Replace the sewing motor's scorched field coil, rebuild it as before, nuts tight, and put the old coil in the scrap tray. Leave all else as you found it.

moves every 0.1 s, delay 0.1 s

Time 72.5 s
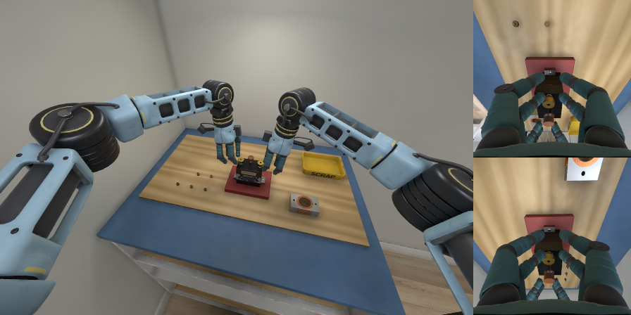C542 R529602351485599503477500403021t519481631i519519631m481519631r481481631e583561288 L497602363515599496523501597021t519519631i519481631m481481631r481519631e436545308

R488500498 L512499499
R485500500r500504499 L514500497m500505499
R485500501r500508498 L516500496m500509498
R487500500r500512498 L514499496m500513497
R489500500r500515497 L511499496m500516497
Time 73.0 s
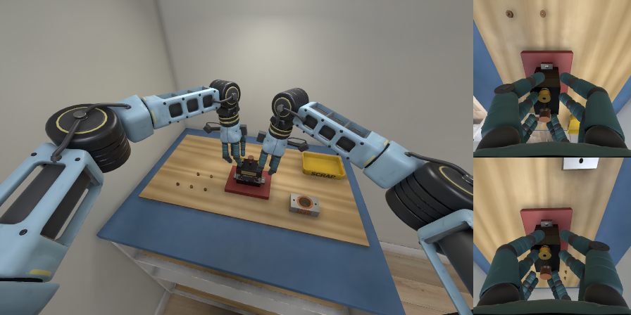C542 R525602351485599503476500403021t519481631i519519631m481519631r481471633e581561289 L502603363515599496524501597021t519519631i519481631m481471633r481519631e441545308

R494499507r500516497 L506499490m500517496
R499499518r500517496 L499499479m500515496
R505499521r500515496 L493499476m500513496
R508499515 L490499481m500506498
R510499506r500497501 L488499491m500496501
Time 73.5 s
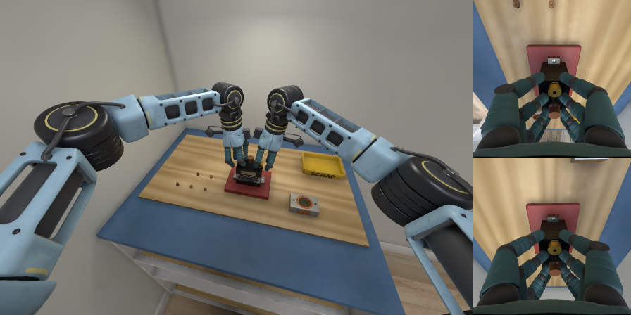C542 R524602356485599503477499403021t519481631i519519631m481520631r481488629e575559291 L503603357515599496523500597021t519519631i519481631m481488629r481519631e438544308

R513500500r500493502 L488499498m500493502
R516500498m500495499r500492502 L486500501m500493502r500494498
R515500497m500491498 L484500502r500490498
R513500497m500487497 L485500501r500487497
R511500497m500485497 L487500500r500484496
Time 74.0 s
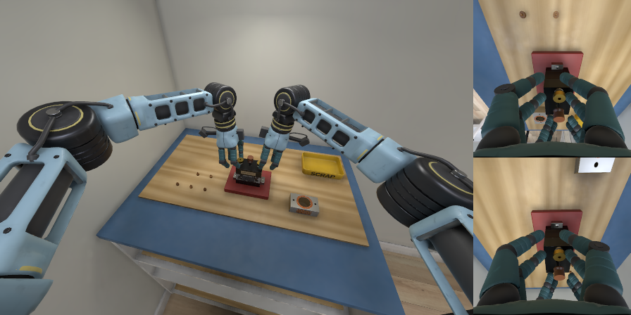C542 R528602356484599503477499403021t519481631i519519631m481528633r481482631e577559290 L498602357515599496523500597021t519519631i519481631m481482630r481529633e433544307

R507499490m500485496 L494500506r500483496
R501499479m500485496 L501499518r500485496
R495499476m500487496 L507499521r500488496
R492499482m500496499 L510499516r500495499
R490499491m500504501 L511500506r500504501
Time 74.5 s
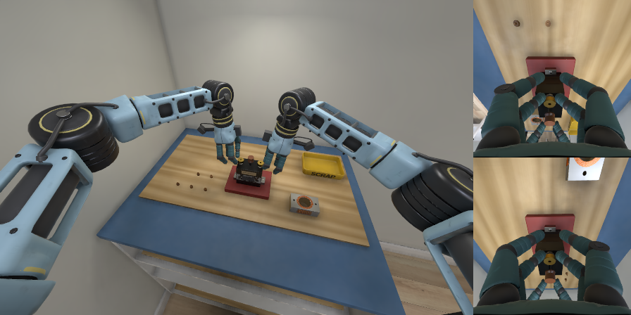C542 R529602351485599504477500403021t519481631i519519631m481512629r481481631e583560289 L497602362515599496523501597021t519519631i519481631m481482631r481511628e436545308

R488500497m500507502 L512500499m500501500r500507502
R485500500 L514500497m500505499r500507502
R484500501r500508499 L516499496m500508499r500505502
R486500501m500502501r500512498 L514499497m500512498
R489500500r500514498 L511499497m500515497
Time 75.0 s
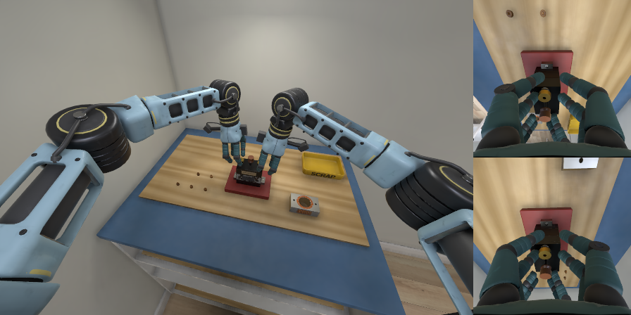C542 R525602351485599503476500403021t519481631i519519631m481518630r481471633e581560289 L502602363515599496524501597021t519519631i519481631m481471633r481518631e441546308

R495500507r500516497 L506499490m500516497
R502499518r500515496 L499499479m500516496e485492498
R507499521 L494499476m500513496
R509499515 L490500481m500507498
R510499506r500497501 L489499490m500497501
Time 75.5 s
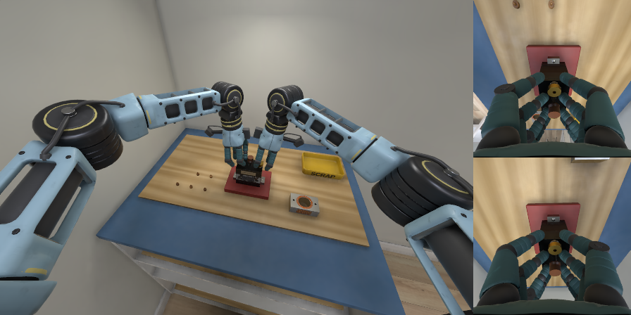C542 R524602356485599502477499403021t519481631i519519631m481519631r481488629e574559291 L503602357515599497523500597021t519519631i519481631m481488629r481519631e438543308

R513500500r500493502 L488500497m500493502
R515500498m500495499 L486500501r500494498
R515500497m500491498 L483501502m500495501r500491497
R512500498m500488497 L483500502r500487497
R509500497m500486497 L486500501r500484496
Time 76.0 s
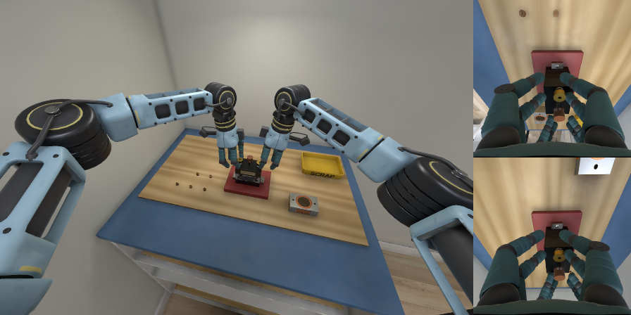C542 R528602356484599503477499403021t519481631i519519631m481527633r481482631e576559290 L498602357515599497523500597021t519519631i519481631m481482631r481529633e433543307

R504500490m500486496 L493499507r500484496
R499499479m500487497 L500499517r500485496
R494499476m500490497 L506499521r500488496
R492499481m500496499 L510499515r500497499
R490500491m500504501 L511500506r500505502
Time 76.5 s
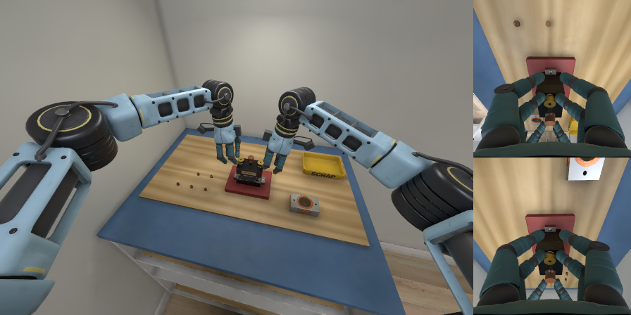C542 R529602351485599504477500403021t519481631i519519631m481513629r481482631e583560289 L497602362515599496523501597021t519519631i519481631m481481631r481512628e436544308

R488500497m500506502 L512499500r500507503
R489500504499499497500m500506502 L510500494501500502500
R494500510498499493500r500508498 L507499487502500506500m500508499r500504501
R499500510498499492500r500511498 L502499486503499508500m500511498
R501499507r500510498 Lm500511498
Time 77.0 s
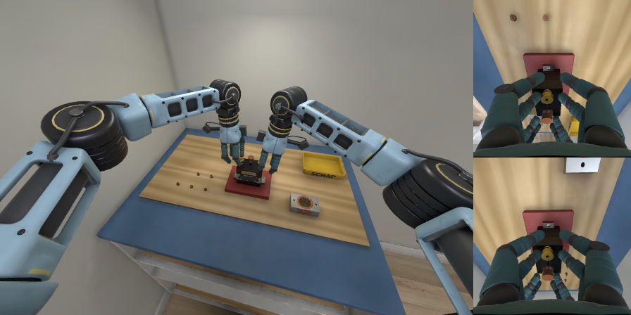C542 R526602352489599502477499403021t519481631i519519631m481518631r481477632e579559290 L500602361511599497524501597021t519519631i519481631m481476632r481518631e440544308

R501499502r500507498 Lm500508498
Rm500501500r500505499
hold
Rr500503500
Rr500502500
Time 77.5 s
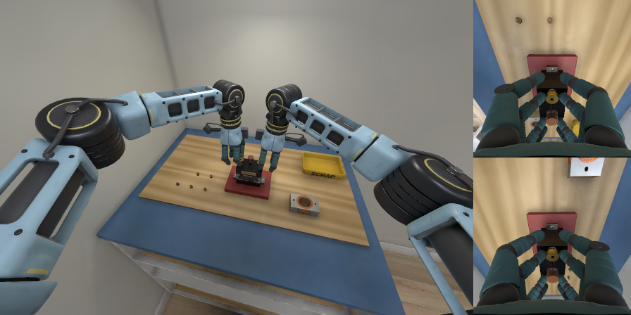C542 R526602354492600501477500403021t519481631i519519631m481519631r481483630e575558291 L500602360508600498523500597021t519519631i519481631m481482631r481519631e440543308

Lm500503499
Rr500501500
R500499498500499500500t500504500i500496500m500495500 L500499498500499500500t500496500i500504500m500501500r500495500
R500499499500498500500r500500501 L501499498500498500500m500500501
R500499499500496500500t500499500i500499500m500499500r500502500 L501499498500496500500t500496500m500499500
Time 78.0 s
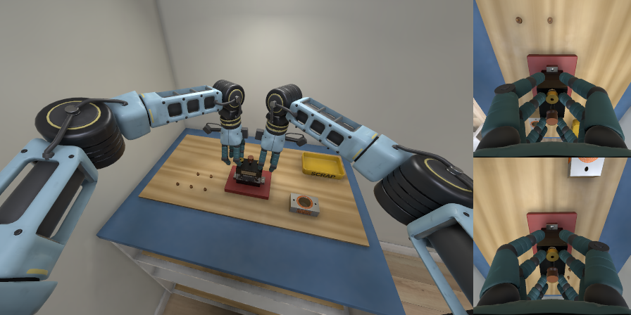C542 R526602354492600501478500403018t519483631i519517631m481518631r481483631e575558291 L500602360508600498523500597019t519517631i519482631m481482631r481518631e440543308

R500499500500494500500t500502499i500495498m500494497r500509497 L501500497500493500500t500499499i500503499m500506498r500496498
R500499500500489500500t500506497i500489495m500487494r500516493 L500500496500488500500t500496498i500508497m500513496r500490496
R500499502500479500500t500511496i500483493m500481492r500520491 L500500494500479500500t500491495i500514493m500519492r500483492
R500499504501469500500i500487494 L500499493500470500500t500491496i500514493m500519492r500482492
R499500505501460500500t500504498 L501499492500461500500i500510495m500519492
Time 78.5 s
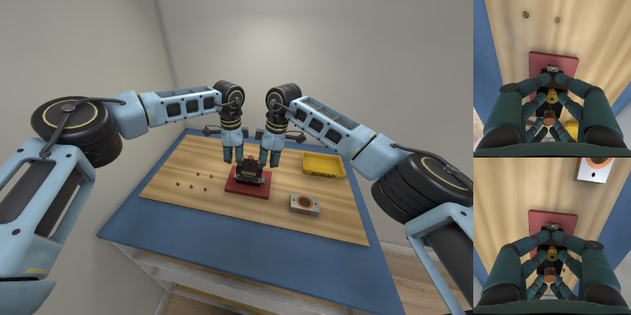C542 R526602354492600500494499400000t519491628i519505626m481517630r481484631e574557291 L500602359508600499506500600000t519509628i519493627m481484631r481516631e439542307

R499500505501457500500t500501500i500498499m500485494r500517493 L501499491500457500500t500499500i500503499m500516493r500484494
R498500505500459500500t500494502i500507503m500495498r500507498 L502499492500459500500t500505502i500493503m500506498r500494498
R498499504500466500500t500493503i500510504m500498499r500504499 L501499493500466500500t500507503i500490504m500503499r500497499
R498498501500479500500t500495502i500508503m500496499r500505498 L500499494499478500500t500505502i500492503m500505498r500495498
Rt500502499i500498499m500488496r500513495 L499498496t500498499i500503499m500512495r500488495
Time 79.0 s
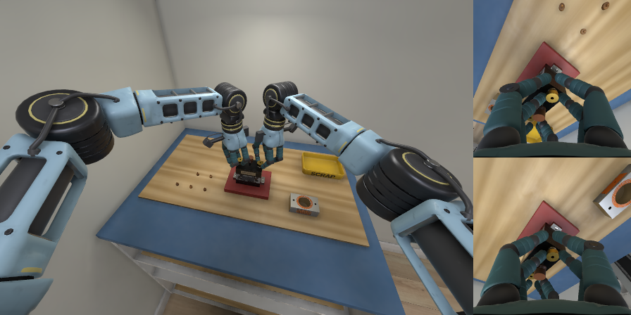C542 R526602357493600496547499412008t519486630i519510628m481518631r481484631e566556292 L501602356507600504453500589007t519513629i519489628m481484631r481517631e437539307

R500497498t500508496i500488494m500481492r500519491 L500497498t500492497i500512495m500519492r500481492
R501497498i500488495m500482493r500519492
Rt500505498 L500496498
R500497498t500501500i500498500m500484494r500516494 Lt500499500i500503499m500516494r500484494
Rt500495502i500508503m500494498r500506498 Lt500505502i500493503m500506498r500494498
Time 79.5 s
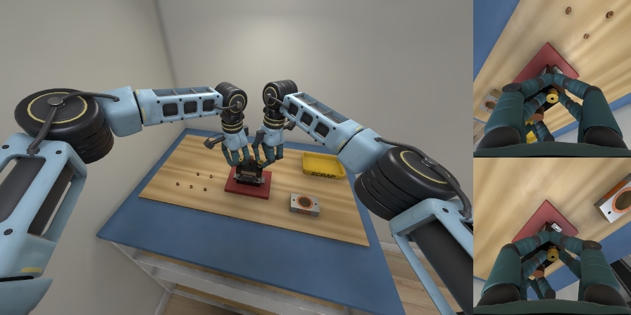C542 R526601357494600495551499414000t519491627i519504626m481517630r481485630e565555292 L501602356507600503448501586000t519508628i519496626m481484630r481517630e437539306

Rt500493503i500511504m500497499r500503499 Lt500507502i500490503m500503499r500497499
Rt500495502i500508503m500496499r500505498 Lt500505502i500492503m500505499r500495499
Rt500502499i500497499m500488496r500513495 Lt500498499i500503499m500512496r500487496
Rt500509497i500488495m500481493r500519492 Lt500492497i500512495m500519492r500481492
L500499499
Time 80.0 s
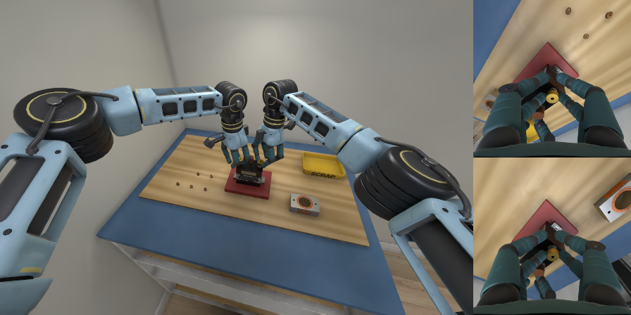C542 R526601357494600495551499414007t519487629i519510628m481517631r481484630e565555292 L501601356507600503448501586006t519512629i519490628m481484631r481517631e437539306

Rt500505498 Li500508496m500518492
R501498498t500502499i500496498 L500497499t500501500i500499500m500513495r500487495
R501491498t500496501i500505502m500492497r500508497 L500491499t500507503i500490504m500503499r500497499
R503485498t500492503i500510504m500497499r500503499 L499485497
R510482497501500499500 L493482491500500501500t500503501i500495502m500507498r500493498
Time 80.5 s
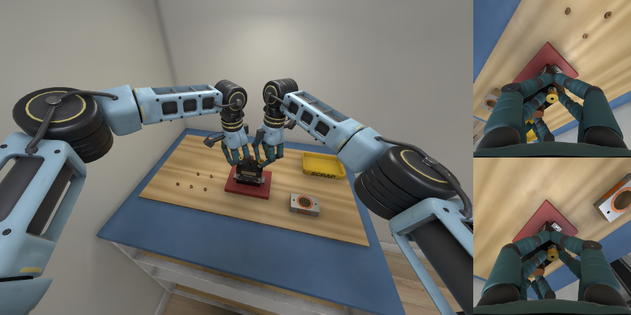C542 R526600357493600495551499414000t519490628i519506627m481517631r481484631e565555292 L501600356507600503448501586004t519512629i519492628m481484631r481517631e437538306

R520486496t500501500i500500499m500489496r500511496 L486486482t500495497i500507497m500515494r500485494
R535497495501500498500t500508497i500489495m500482493r500519493 L476496471500500502500t500491496i500513494m500519492r500481492e470489491
R546511495t500509496i500487494m500482492r500519492 L469511463499500502500i500511495e461493489
R548530495501500498500i500491496 L468528463i500506497
R542544495t500502499i500496498 L471543467498500502500t500501501i500499500m500513495r500487495
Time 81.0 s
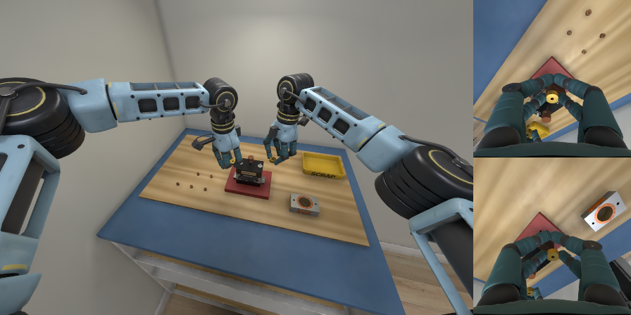C542 R537598357495600497551500414000t519491628i519504626m481517630r481485631e573554291 L493598347505600504449499586000t519508627i519496626m481484631r481516630e428534304

R531554496501500498500t500496501i500506502m500492497r500508497 L478553474498500502500t500507503i500490504m500503499r500497499
R522555497501500498500t500493503i500510504m500497499r500503499 L484556481498500502500
R513549497i500510504 L490550487498500502500t500503501i500495502m500507498r500493498
R507540497501500499500t500501500i500500501m500489496r500511496 L495542492t500495498i500507497m500515494r500485495
R503528498501500499500t500508497i500489495m500482493r500518492 L498529496t500491496i500513494m500519492r500481492
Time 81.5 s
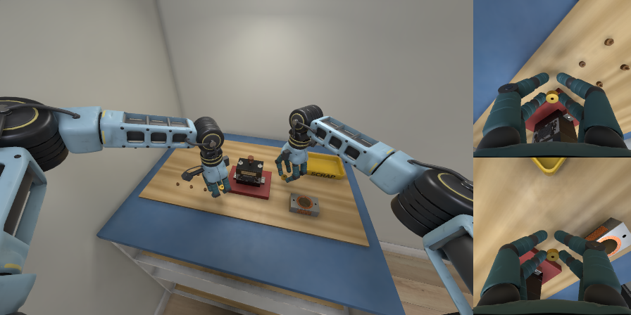C542 R548619356498600498551499414011t519485630i519512629m481518630r481484631e584563288 L485619338503600501448500586010t519514630i519488629m481484631r481517631e419540302

R501519498t500508496i500487494m500481493r500519492 L500520498
R500513499i500491495m500482493 L500513499t500496498i500506497
R500511499t500502499i500496498 L500511499t500501500i500499500m500513494r500487495
Rt500496502i500506502m500492497r500508497 Lt500507503i500490504m500503499r500497499
Rt500493503i500510504m500497499r500503499 L499503499500500501500
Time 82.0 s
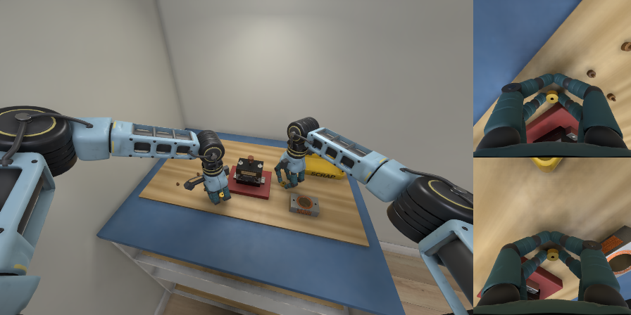C542 R549627356498600498551499414000t519491627i519504626m481517630r481485630e584567288 L485627338502600501449500586000t519509627i519495626m481484631r481516630e420544304

R500500498i500510504 Lt500503502i500495502m500507498r500493498
Rt500501500i500499500m500489497r500511496 Lt500495498i500507497m500515494r500486494
Rt500508497i500489495m500482493r500518492 L500500499500500500500t500491496i500513494m500519492r500482492
Ri500487494m500482493r500519492
Ri500491496 Lt500496498i500506497r500483493
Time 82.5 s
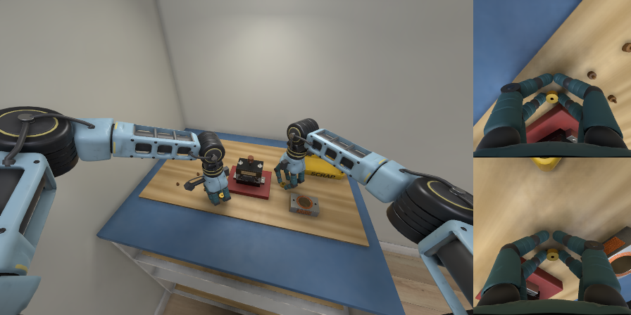C542 R549628356498600499551500414000t519490628i519506627m481517630r481485630e584568288 L485628338501600501449500586000t519508627i519495626m481484630r481516630e421545304

Rt500499500i500500499m500487495r500513495 L500499499t500504501i500497501m500511496r500490496
R500498499t500490503i500512504m500499499r500500499 Lt500520504i500479505m500492500r500509501
Rt500482503i500522505m500509500r500489500 L500498499t500533504i500464505m500475501r500525501
Rt500483503i500522505m500511501r500487501 Lt500531503i500464504m500471501r500528501
Rm500512501r500487501 Lt500524500
R500498499m500506501r500493501 L500499499t500511499m500488499r500511499
